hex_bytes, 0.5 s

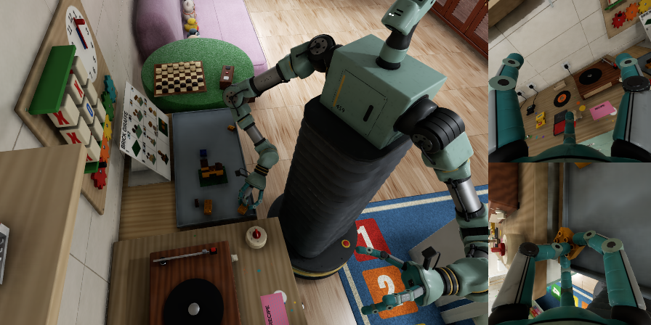R 40 1099 593, -40 62 -68, 32 79 53, 16, tips 0 -7 138, 21 2 144, -20 3 143. L 314 689 168, -100 7 -5, -5 -3 100, 142, tips 0 82 147, 71 -41 147, -71 -41 147. Base. Camera 1138, 3 80 60, 100 -3 0

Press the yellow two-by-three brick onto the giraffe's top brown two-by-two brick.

86C63C67A7F2851821FED800800800800800800800819800800800800800800800000800800800800800800800800800800800800
